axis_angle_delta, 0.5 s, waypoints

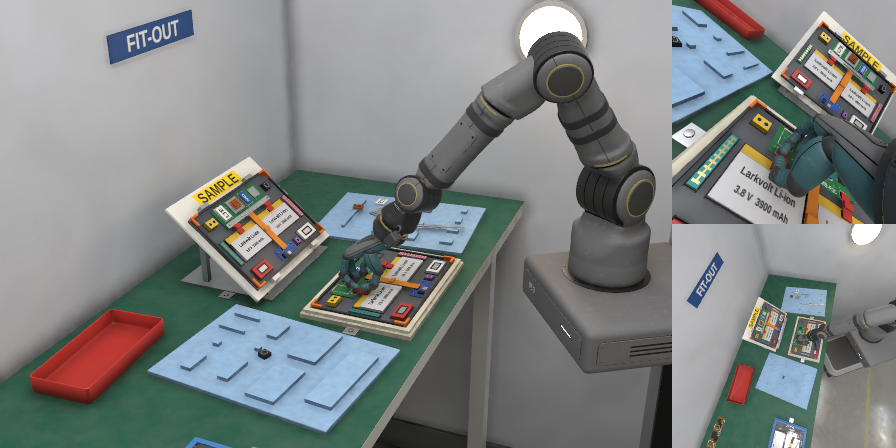R 486 -80 24, 4 17 -98, 78 -62 -7, 0, tips 15 30 90, 16 47 92, 6 37 53. Base. Camera 716 1253 764, -13 -90 -41, -99 15 -3

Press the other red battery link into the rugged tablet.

position: 0.0 0.1 -0.3; thumb: 0.0 0.5 -0.1; index: 0.1 -0.6 -0.3; middle: 0.0 0.0 0.1
base: 0.0 0.0 0.0
